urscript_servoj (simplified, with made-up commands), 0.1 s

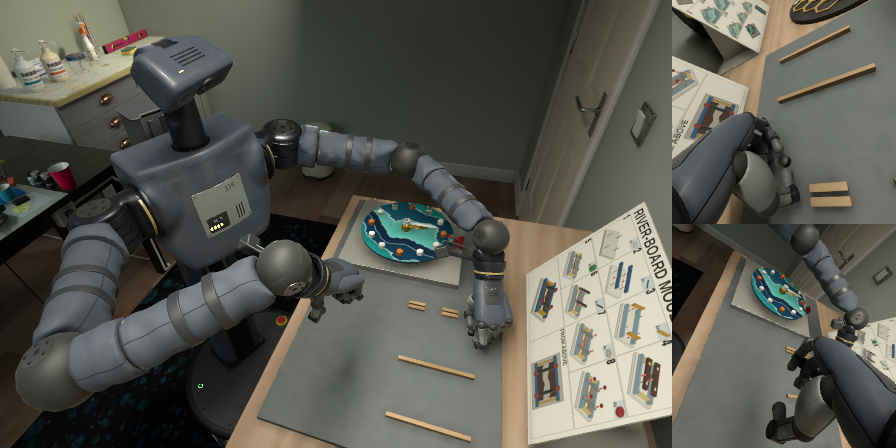R joints 95 31 -78 96 114 -72 -30, 484 -9 184, 0 0 -100, -10 100 0, 28, tips 16 18 106, 16 77 107, 6 44 74, -10 40 66, -21 39 59. L joints 77 43 -81 69 102 -54 -25, 666 227 7, -7 -7 -99, -71 70 0, 12, tips 18 -28 106, 18 -66 108, 7 -44 74, -10 -40 66, -21 -39 60. Torso joints 634. Base. Camera 816 -305 742, -56 53 -64, 72 69 -5
right: servoj([1.6569, 0.5429, -1.3588, 1.6806, 1.9853, -1.2482, -0.5257])
right: rq_move(182)
right: set_thumb([0.016, 0.018, 0.106])
right: set_index([0.016, 0.077, 0.107])
right: set_middle([0.006, 0.044, 0.074])
right: set_ring([-0.010, 0.040, 0.066])
right: set_little([-0.021, 0.039, 0.059])
left: servoj([1.3525, 0.7560, -1.4153, 1.1972, 1.7731, -0.9439, -0.4364])
left: rq_move(224)
left: set_thumb([0.018, -0.028, 0.106])
left: set_index([0.018, -0.066, 0.108])
left: set_middle([0.007, -0.044, 0.074])
left: set_ring([-0.010, -0.040, 0.066])
left: set_little([-0.021, -0.039, 0.060])
set_torso([0.634])
set_base([0.000, 0.000, 0.0000])

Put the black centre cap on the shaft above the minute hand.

right: servoj([1.6567, 0.5414, -1.3590, 1.6777, 1.9856, -1.2491, -0.5269])
right: set_thumb([0.016, 0.017, 0.106])
right: set_index([0.016, 0.077, 0.108])
right: set_little([-0.021, 0.039, 0.060])
left: servoj([1.3490, 0.7541, -1.4166, 1.1936, 1.7737, -0.9436, -0.4398])
left: rq_move(241)
left: set_thumb([0.018, -0.032, 0.106])
left: set_index([0.018, -0.062, 0.107])
left: set_middle([0.006, -0.044, 0.073])
